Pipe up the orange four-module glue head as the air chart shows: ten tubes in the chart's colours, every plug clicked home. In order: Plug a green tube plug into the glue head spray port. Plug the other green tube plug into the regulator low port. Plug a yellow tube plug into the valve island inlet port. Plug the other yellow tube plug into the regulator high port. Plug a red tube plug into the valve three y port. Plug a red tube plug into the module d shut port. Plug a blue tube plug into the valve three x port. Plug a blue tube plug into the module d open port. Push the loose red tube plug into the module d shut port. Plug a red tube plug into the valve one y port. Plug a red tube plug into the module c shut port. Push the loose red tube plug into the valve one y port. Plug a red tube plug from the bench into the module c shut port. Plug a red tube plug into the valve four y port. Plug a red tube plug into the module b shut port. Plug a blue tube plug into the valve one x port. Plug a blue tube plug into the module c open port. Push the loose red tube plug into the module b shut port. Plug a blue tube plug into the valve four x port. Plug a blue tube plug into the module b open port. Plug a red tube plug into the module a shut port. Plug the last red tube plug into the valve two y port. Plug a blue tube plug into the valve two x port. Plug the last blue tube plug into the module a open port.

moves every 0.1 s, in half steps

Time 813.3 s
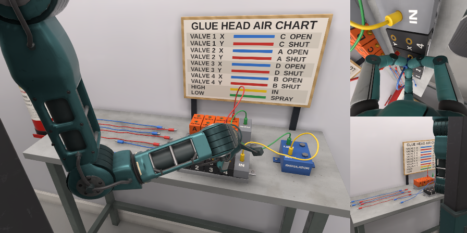C528 R522615398487584553425527439007t500487636i506503633m487507636e452578343

R500508504476510506500t500512491i491495492m515492488
R502506504473508503500t500513490i490494491m516491487
R501506502475504497500t500510493i492496494m513493491
R500504500476500495500t500503498i498499499m505497498
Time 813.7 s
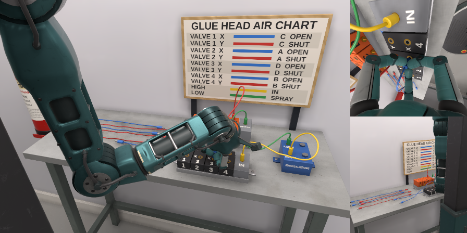C528 R523616399489592538422516439006t500487636i505503632m487507636e454578345

R499502498477498492500t500499500i501500501m499500500
R499500498481492491500t500498500i502501501
R499498503486486488500t500498500i503502501m498501500
R498496505491482484500t500497500i503502501m498501500
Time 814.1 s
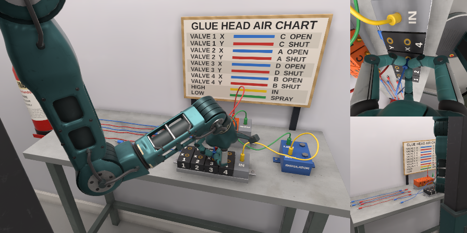C528 R523615398494596526428513432010t500485637i507504633m486508636e455578346

R498494505491480484500t500496500i504502501m496502500
R498494505492480486500i504502501
R500494504492482486500m499500500
R498494505492482486500i505503501
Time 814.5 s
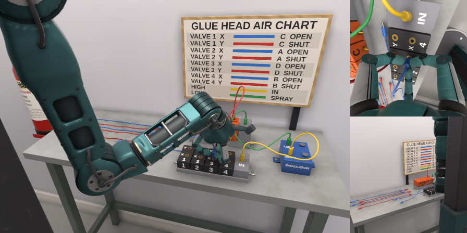C528 R522614399502598519439516422017t500481637i511506634m483510636e454578346

R498494505492482486500i505503502
R499496503494488492500
R498500501
Ri501501501
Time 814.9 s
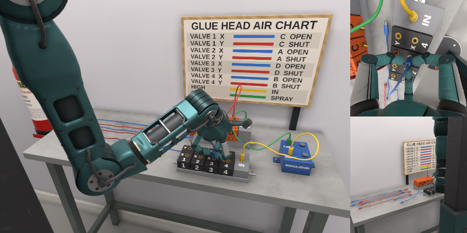C528 R522614400505599516446517418020t500481637i515509636m484509636e454578346

Rt500504500i499499501m502499500
Rt500506500i497498501m504498500
hold
Rt500505500i496498500m504498500
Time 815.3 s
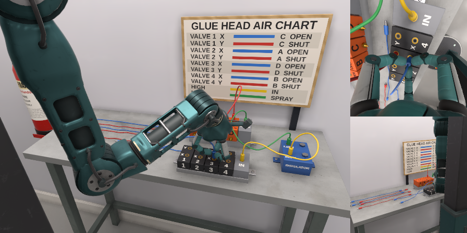C528 R522614400505599516446517418013t500486637i513507637m487508636e454578346

Rt500504500i496497500m504498500
Rt500499500i496497500m504498500
Rt500500499i499500500m501500500
Rt500506496i493496495m507496495
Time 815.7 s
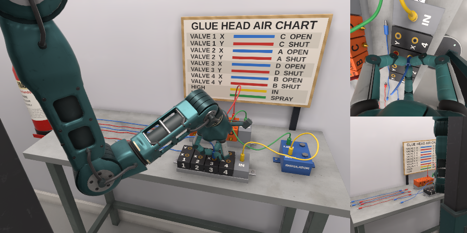C528 R522614400505599516446517418010t500486637i511506637m488507637e454578346

Rt500511493i488493489m513492489
Rt500514490i483490485m517490485
Rt500510494i487493490m513493490
R501504502t500509494i488493490
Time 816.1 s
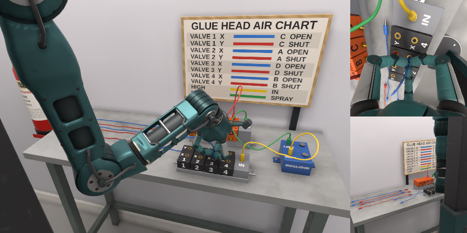C528 R522614399505599516446516418007t500489636i510506637m489506636e454578346

R501508502
R501512502i487492490
R501516502t500511493i485492488m515492488
R501518502t500512492i484491487m516491487
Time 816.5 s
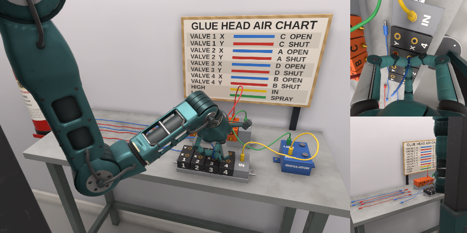C528 R522615399506598517446517418007t500489636i510506636m489506636e453578346

R501522502t500512491i483490486m517490486
R501524502
R499526503
R499528503
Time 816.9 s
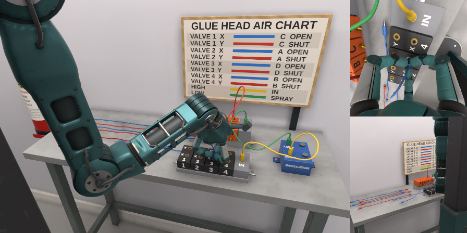C528 R522616399506598517446517418007t500489635i510506635m489507636e453578345

R499528503
hold
hold
R500512500t500514491i481489485m519489484
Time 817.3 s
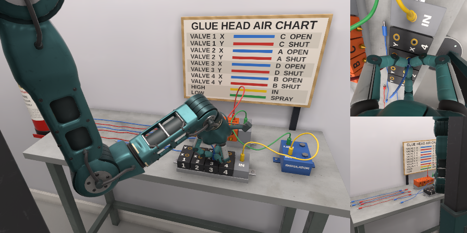C528 R522616399506598517446518418007t500489635i510506635m489507635e453578345

R500502500t500512492i484491487m517490487
R500500500t500504497i494496496m506496496
Rt500499500i500500499m500500499
Rt500498500i501501500m499501500
